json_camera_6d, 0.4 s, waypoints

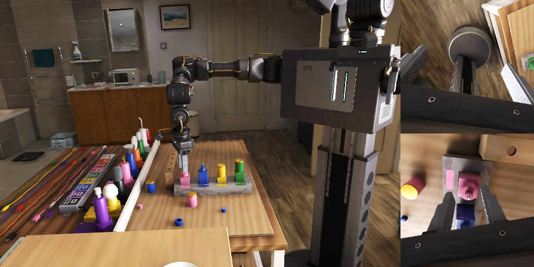R -67 130 1133, 4 95 30, -33 -27 90, 39. L 383 -88 698, 5 95 30, -80 -14 58, 110. Base. Camera 580, -5 -95 -30
{"right": {"position": [-0.067, 0.130, 1.133], "rotation": [-0.942, 0.136, -0.306, -0.333, -0.270, 0.904], "gripper": 0.039}, "left": {"position": [0.383, -0.088, 0.698], "rotation": [-0.594, 0.268, -0.758, -0.803, -0.140, 0.579], "gripper": 0.110}, "base": [0.000, 0.000, 0.000]}

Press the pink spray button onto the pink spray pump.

{"right": {"position": [-0.131, 0.151, 1.089], "rotation": [-0.942, 0.057, -0.330, -0.333, -0.267, 0.904], "gripper": 0.030}, "left": {"position": [0.383, -0.087, 0.698], "rotation": [-0.594, 0.268, -0.758, -0.803, -0.140, 0.580], "gripper": 0.110}, "base": [0.000, 0.000, 0.000]}
